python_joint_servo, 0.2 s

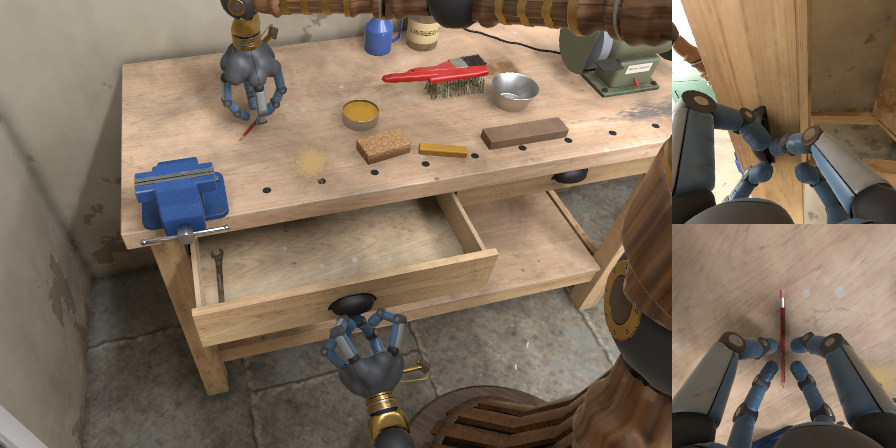R joints 25 70 -79 49 65 -85 -119, 883 -271 192, 2 -5 -100, -79 61 -5, 34, tips 0 -27 178, 26 0 179, 0 27 179, -26 0 179. L joints -66 -22 20 71 6 52 43, 465 -17 9, 70 -68 22, -33 -57 -75, 0, tips 0 -15 159, 34 0 132, 0 -34 132, -34 0 132. Torso joints 417. Camera 208 533 969, 32 -58 -75, -86 -51 2
right.servo_j([0.433, 1.224, -1.376, 0.853, 1.128, -1.484, -2.072])
right.gripper.move(0.034)
right.move_thumb(0.000, -0.027, 0.178)
right.move_index(0.026, 0.000, 0.179)
right.move_middle(0.000, 0.027, 0.179)
right.move_ring(-0.026, 0.000, 0.179)
left.servo_j([-1.156, -0.377, 0.353, 1.231, 0.096, 0.913, 0.749])
left.gripper.move(0.000)
left.move_thumb(0.000, -0.015, 0.159)
left.move_index(0.034, 0.000, 0.132)
left.move_middle(0.000, -0.034, 0.132)
left.move_ring(-0.034, 0.000, 0.132)
torso.move(0.417)

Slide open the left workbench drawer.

left.servo_j([-1.156, -0.375, 0.351, 1.224, 0.097, 0.914, 0.748])
left.gripper.move(0.005)
left.move_thumb(0.000, -0.009, 0.165)
left.move_middle(0.000, -0.034, 0.133)
